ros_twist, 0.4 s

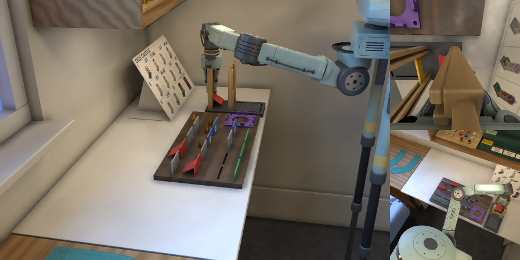R 756 -233 104, 0 0 -100, 100 0 0, 14. Base. Camera 410 1566 770, 21 -88 -43, -98 -22 -3

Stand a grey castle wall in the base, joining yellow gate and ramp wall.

twist: {linear: {x: 0.000, y: 0.000, z: 0.176}, angular: {x: 0.00, y: 0.00, z: 0.00}}
gripper: {position: 0.014}
cmd_vel: {linear: {x: 0.000, y: 0.000}, angular: {z: 0.000}}
